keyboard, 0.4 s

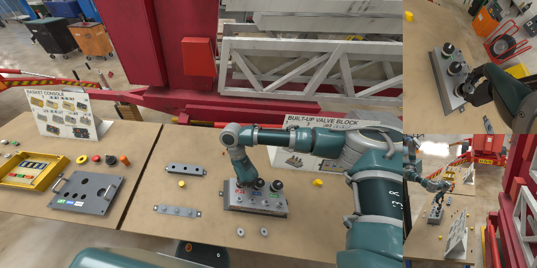R 176 550 228, 0 100 1, 58 1 -81, 20, tips 15 28 124, 23 64 125, 6 63 125, -10 40 63, -21 39 57. Base. Camera 699, 0 76 65, 100 0 0

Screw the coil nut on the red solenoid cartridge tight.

> e44 x15 thumb 1 3 -1 index 0 -1 -1 middle -1 -2 0 ring 0 0 -3 little -1 0 -2
